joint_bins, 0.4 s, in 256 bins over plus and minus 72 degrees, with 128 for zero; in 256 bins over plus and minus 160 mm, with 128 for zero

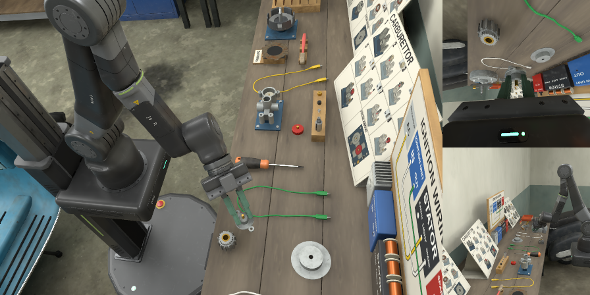R joints 9 34 128 -117 36 -22, 474 -154 953, 42 -60 -68, 82 58 0, 21. Torso joints 480. Base. Camera 635 -521 1732, -25 57 -78, 97 19 -18

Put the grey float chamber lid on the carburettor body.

97 121 132 145 130 118 1 128 128 128 128
